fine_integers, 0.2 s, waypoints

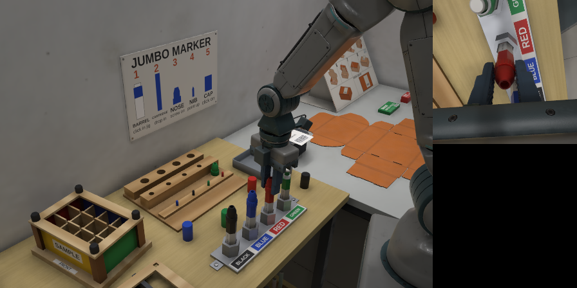R 401 -84 106, 1 0 -100, -87 50 -1, 24. Camera 204 667 652, 36 -79 -49, -91 -41 0
40124,-8414,10608,-15724,27153,-59,2404

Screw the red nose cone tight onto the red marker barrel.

40130,-8412,10401,-8607,30166,8,2124
